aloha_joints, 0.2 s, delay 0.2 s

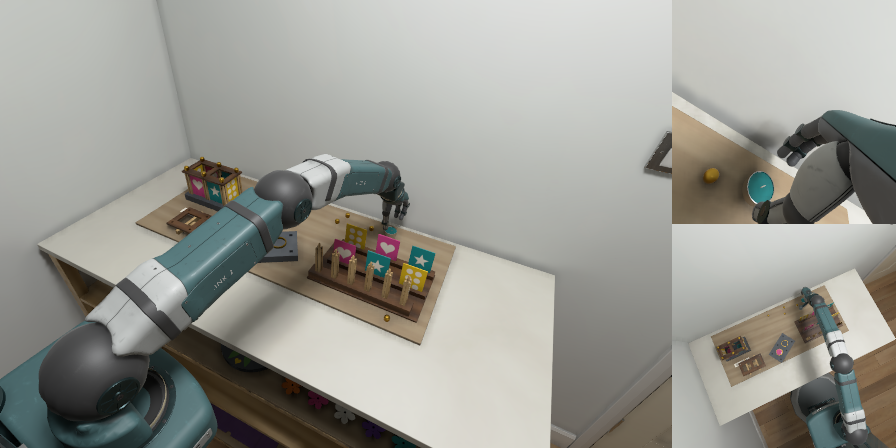R joints 7 69 44 30 0, 840 -82 62, 0 0 -100, 99 -12 0, 56, tips 15 12 124, 21 82 125, 4 82 125. Torso joints 604. Base. Camera -7 -368 724, 69 39 -62, 52 -85 4
[0.124, 1.201, 0.775, 0.518, -0.003, 0.58, 0.015, 0.012, 0.124, 0.021, 0.082, 0.125, 0.004, 0.082, 0.125, 0.604, 0.000, 0.000, 0.000]

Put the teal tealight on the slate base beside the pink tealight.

[0.123, 1.243, 0.768, 0.480, -0.003, 0.58, 0.015, 0.011, 0.124, 0.021, 0.082, 0.125, 0.004, 0.082, 0.125, 0.604, 0.000, 0.000, 0.000]
